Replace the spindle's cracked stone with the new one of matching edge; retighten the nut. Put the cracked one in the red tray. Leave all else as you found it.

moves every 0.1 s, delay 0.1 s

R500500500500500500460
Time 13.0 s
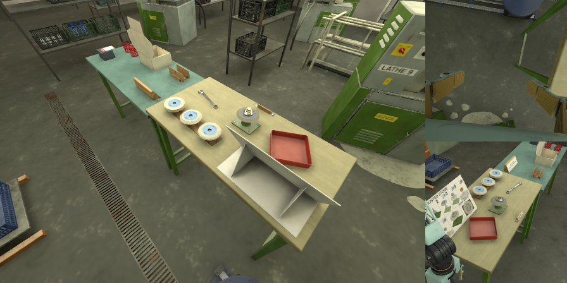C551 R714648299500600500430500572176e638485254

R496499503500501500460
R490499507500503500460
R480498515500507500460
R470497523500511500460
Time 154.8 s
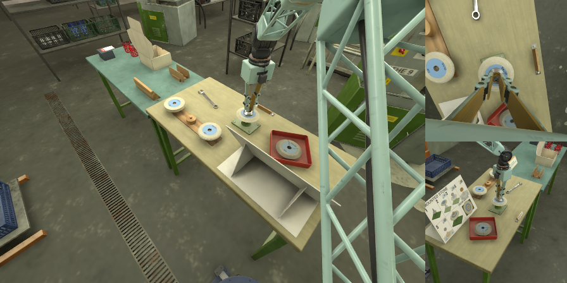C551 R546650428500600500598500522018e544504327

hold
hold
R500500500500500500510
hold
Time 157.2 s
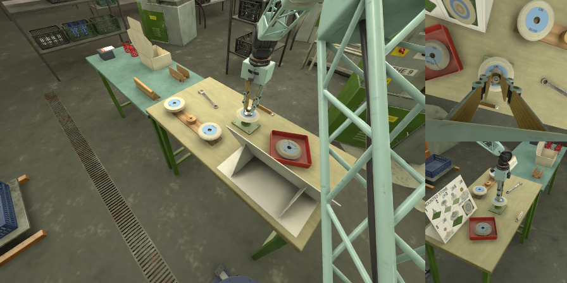C551 R546650428500600500412500548028e544504327

R500500500500457500500
R500500500500457499500
R500500500500457499500
R499500500500457500500
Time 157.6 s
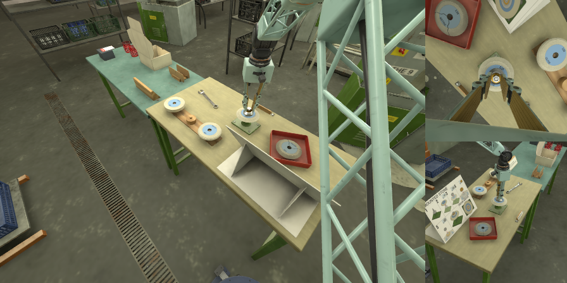C551 R546650428500600500401500487028e544504327

R500500501500458500500
R500500500500458500500
R500500500500457500500
R500500500500457500500
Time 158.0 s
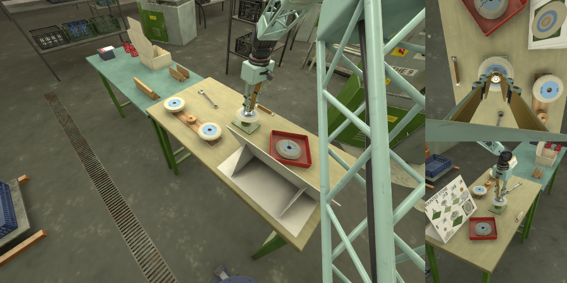C551 R546650428500600500422500438028e544504327

R500500500500457500500
R500500500500457500500
R500500500500457500500
R500500500500457500500
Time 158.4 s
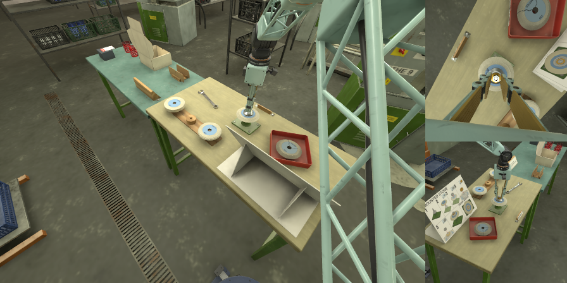C551 R546650428500600500480500402028e544504327

R500499500500457500500
R500500500500457500500
R500500500500457500500
R500500500500458500500
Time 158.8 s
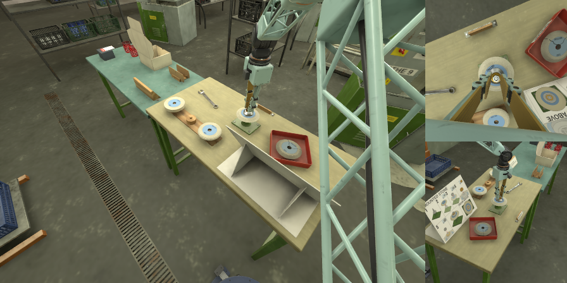C551 R546650428500600500542500409028e544504327

R500500500500470500500
R500500500500487500500
hold
R500500500500500500483
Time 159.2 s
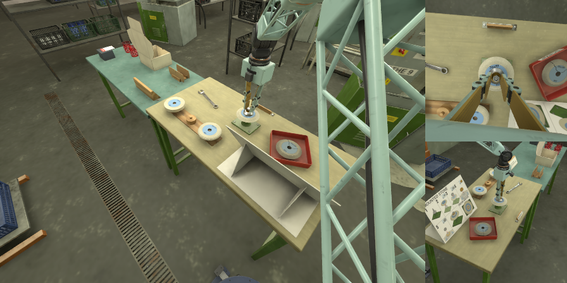C551 R546650428500600500564500424028e544504327

hold
hold
hold
R500500500500501500500
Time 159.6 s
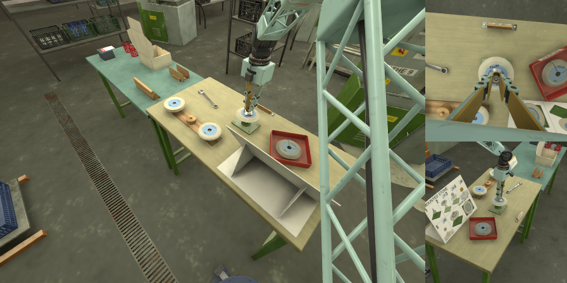C551 R546650428500600500565500424018e544504327

R500500500500512500500
R500500500500528500500
R500500500500539500500
R500500500500542500500
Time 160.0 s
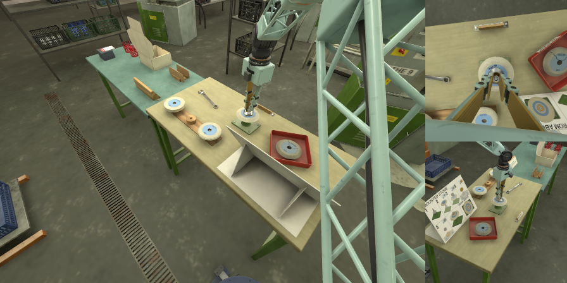C551 R546650428500600500535500407018e544504327

R500500500500542500500
R500500500500542500500
R500500500500542500500
R500500500500541500500
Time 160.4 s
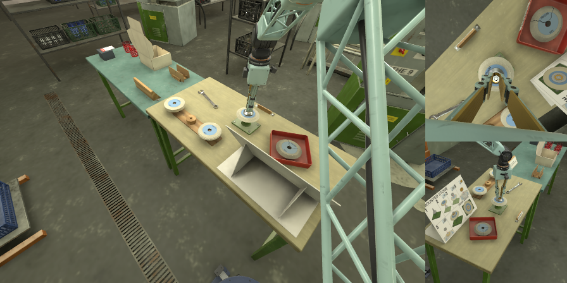C551 R546650428500600500475500403018e544504327

R500500500500541500500
R500500500500542500500
R500500500500542500500
R500500500500542500500
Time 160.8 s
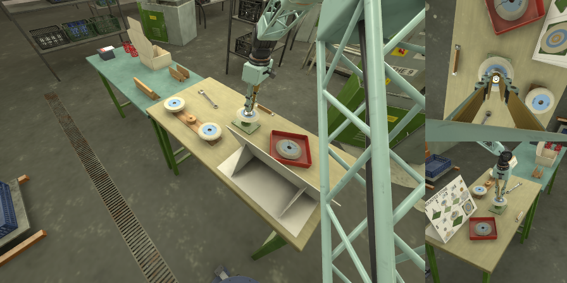C551 R546650428500600500425500434018e544504327

R500500500500541500500
R500500500500541500500
R500500500500542500500
R500500500500542500500
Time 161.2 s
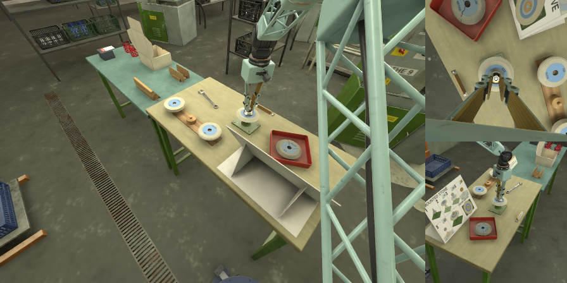C551 R546650428500600500401500489018e544504327

R500500500500542500500
R500500500500542500500
R500500500500542500500
R500500500500541500500
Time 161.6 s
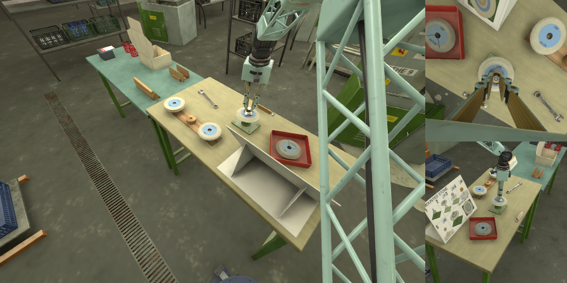C551 R546650428500600500412500548018e544504327

R500500500500541500500
R500500500500542500500
R500500500500542500500
R500500500500542500500
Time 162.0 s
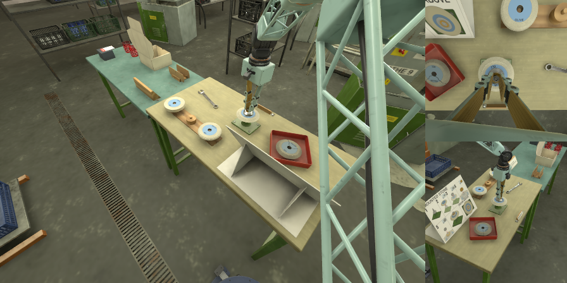C551 R546650428500600500455500589018e544504327

R500500500500542500500
R500500500500542500500
R500500500500541500500
R500500500500541500500
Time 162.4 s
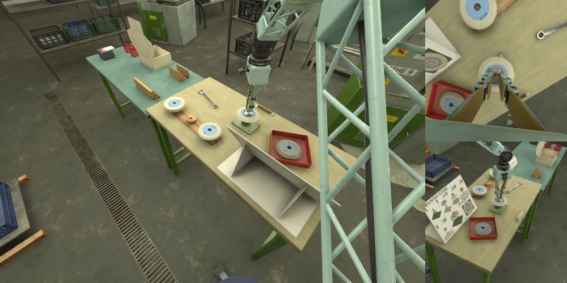C551 R546650428500600500514500599018e544504327

R500500500500542500500
R500500500500542500500
R500500500500542500500
R500500500500533500500
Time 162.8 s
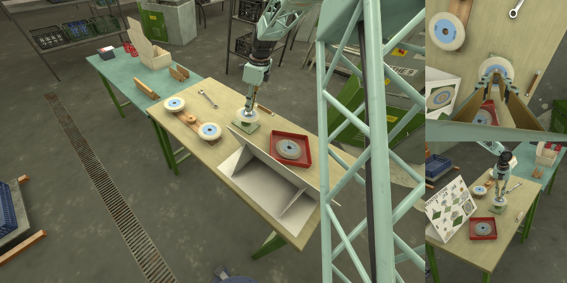C551 R546650428500600500567500574018e544504327

R500500500500517500500
hold
R500500500500502500500
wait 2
R500500500500502500511
hold
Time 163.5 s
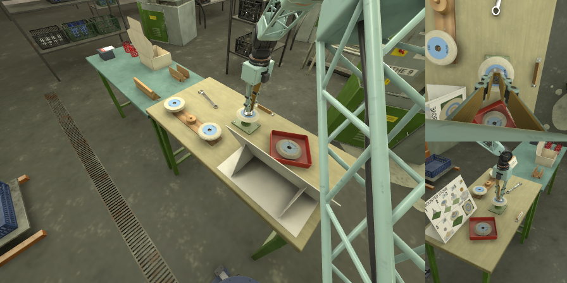C551 R546650428500600500577500564018e544504327

hold
hold
hold
R500500500500500500500
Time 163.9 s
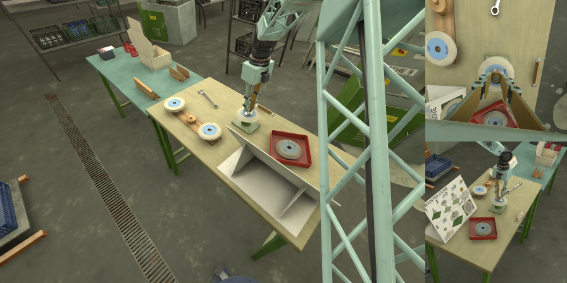C551 R546650428500600500578500563030e544504327

R500500500500490500500
R500500500500474500500
R500500500500462500500
R500500500500458500500
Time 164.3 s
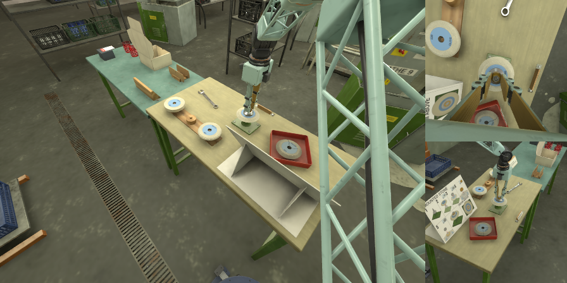C551 R546650428500600500555500584030e544504327

R500500500500457500500
R500500500500457500500
R500500500500457500500
R500500500500458500500
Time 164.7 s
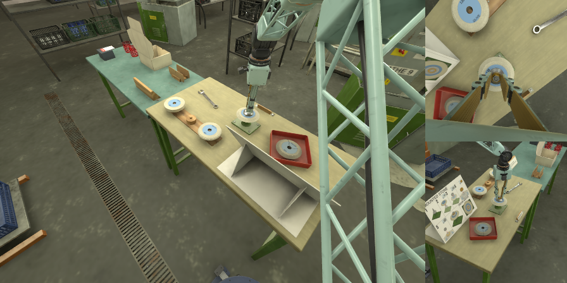C551 R546650428500600500495500600030e544504327

R500500500500458500500
R500500500500458500500
R500500500500457500500
R500499500500460500500
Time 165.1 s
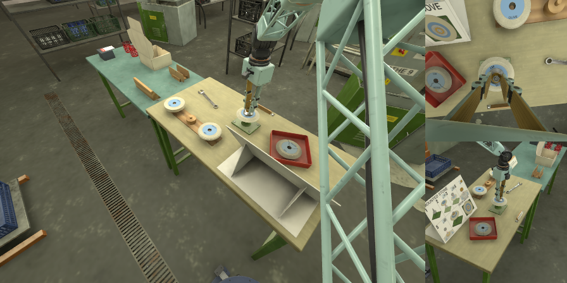C551 R546650428500600500438500579030e544504327

R500492500500475500500
R499484501500490500515
R495477505500496500500
R489477511501494499500
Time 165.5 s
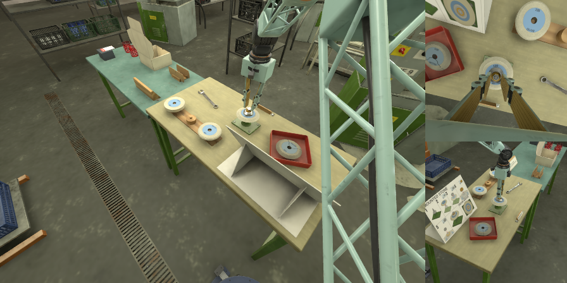C551 R545645429500600500421500561043e543502326

R481485520502489499500
R474493527502485498500
R471501533503482498500
R470502534504482498500
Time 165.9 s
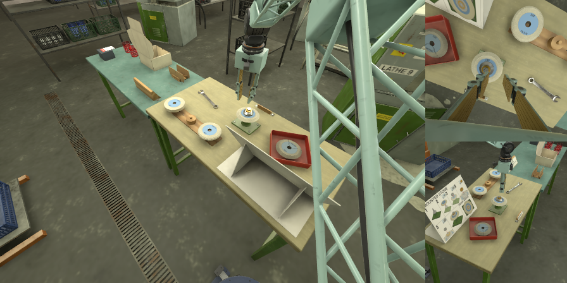C551 R536640439502600503411500545045e537506329

R470500533505481499500
R470501533505481499500
R469501533505481499500
R469501534505482500500
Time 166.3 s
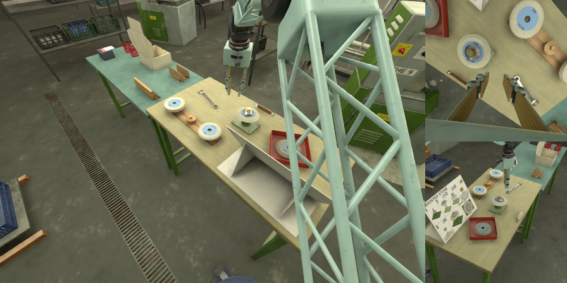C551 R523640452502600508402501519045e530516335

R469501534505482501500
R470501534506482501500
R470501534506481501500
R469501534506481501500
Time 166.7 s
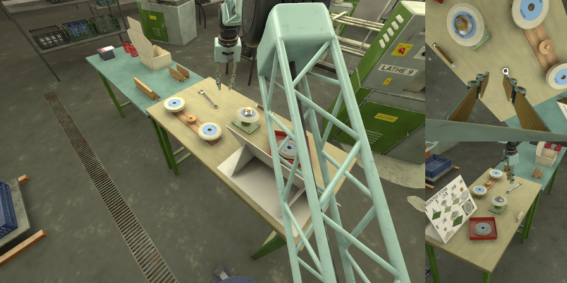C551 R511640466499599513400500492045e525527341

R470502534506481501500
R470503534505481502500
R470507534505482502500
R470515534505482503500
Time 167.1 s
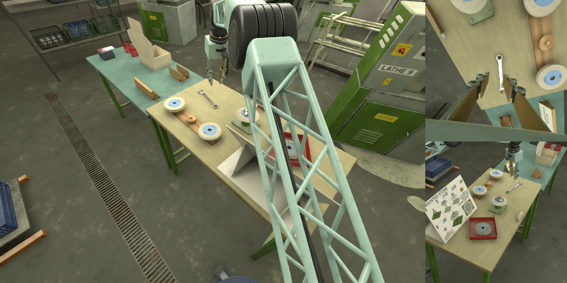C551 R498641480494598517406500466045e520546349

R473528529505484503500
R480540524504488502500
R488548515503493502500
R495548509
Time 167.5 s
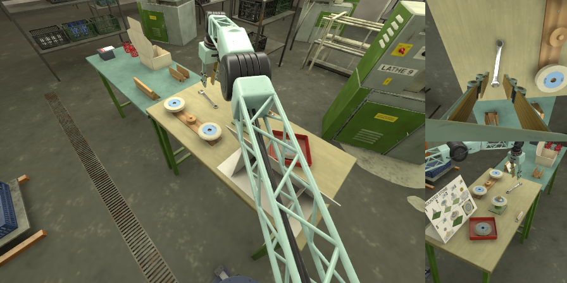C551 R489655488489598519414500449045e517571355

R500536504
R501525503502500501500
R501512501
hold
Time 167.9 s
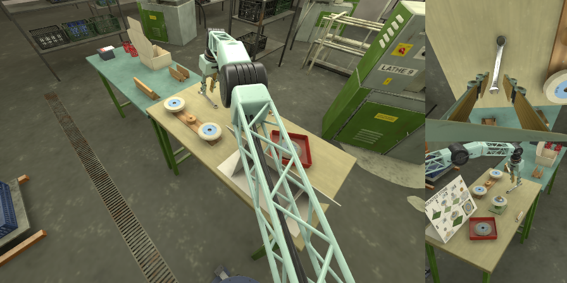C551 R489667490488597520414500449045e517573356

hold
hold
R500506500
R500512500
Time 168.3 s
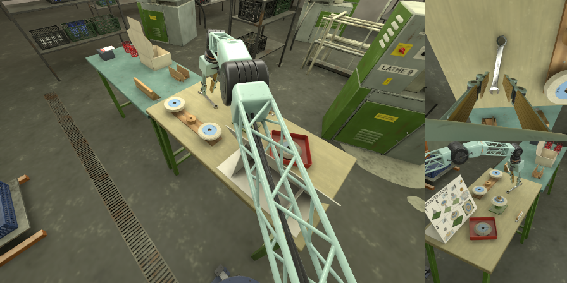C551 R489667490488597521414500449045e517572356

R499520500
R499524499
R500522499
R500516500
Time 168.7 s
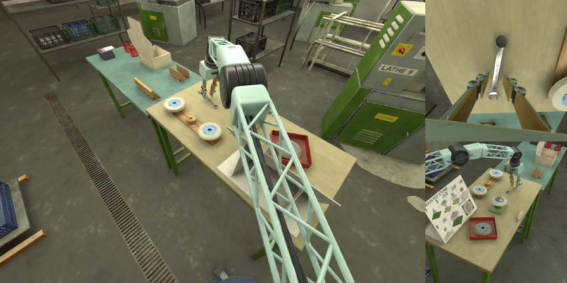C551 R489676489488597521414500449045e517575356

R500507500
hold
hold
R500500500500500500464
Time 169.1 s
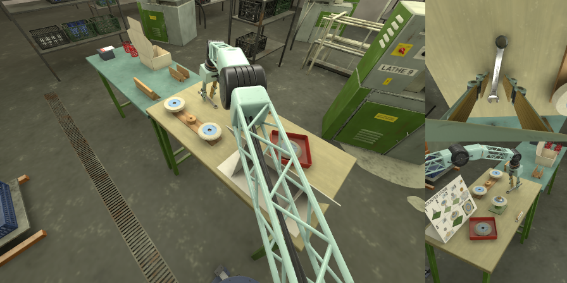C551 R489678489488597521414500449045e517576357

hold
hold
hold
hold
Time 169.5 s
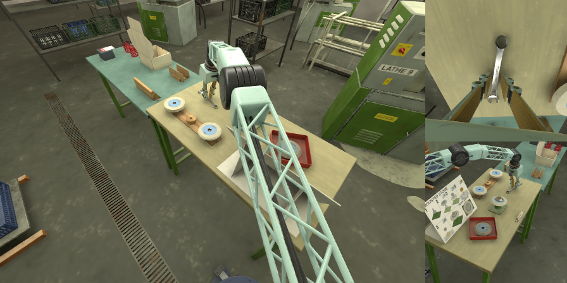C551 R489678489488597521414500449019e517576357

hold
hold
hold
R500492500
R500482500
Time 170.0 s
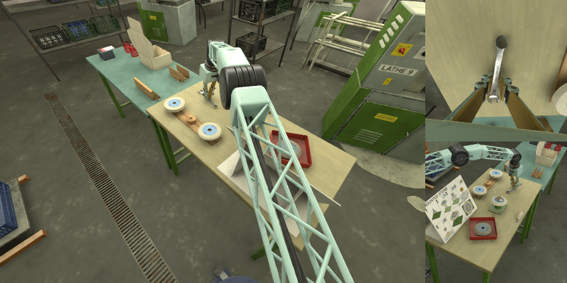C551 R489677489487597521414500449019e517575356

R500466500
R500455500
R500446499
R501444499
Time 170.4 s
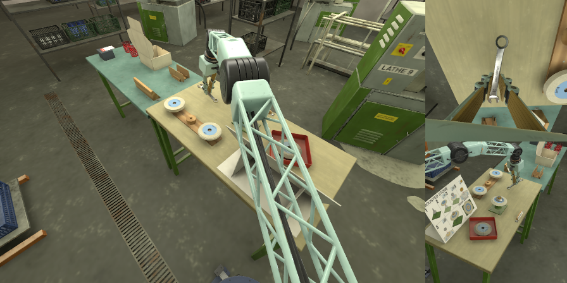C551 R489660489488597521414500449019e517568355

R504446497499498500500
R510451494499497500500
R518465488499494500500
R526477482500492500500
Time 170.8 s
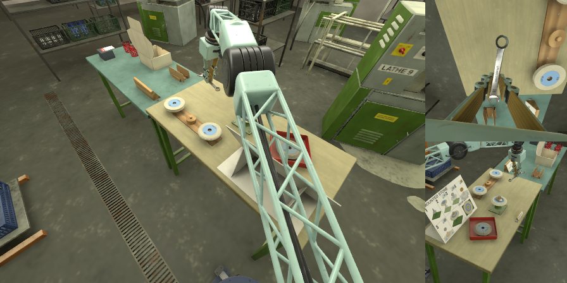C551 R493641487487597520416500445019e520558353

R533488477500489501500
R541493472499487500500
R546498470499486500500
R548499468498486500500
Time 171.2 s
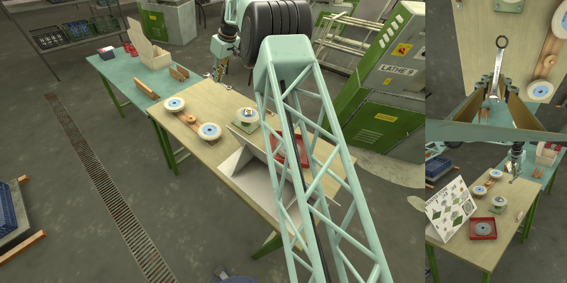C551 R509638476483597519427501431019e531534345

R548498468498485500500
R547498469498485499500
R547499469498485499500
R548499468498485499500
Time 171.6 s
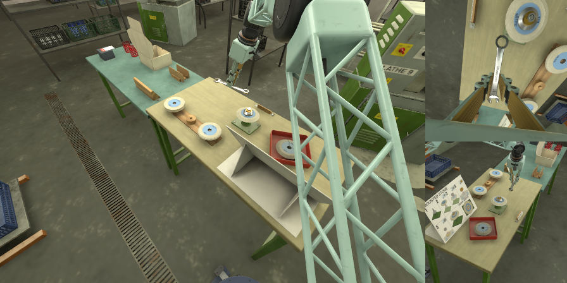C551 R528638463480597515444501417019e544520338

R548500469498485499500
R548499469498485499500
R547499470498485499500
R547499469498485499500
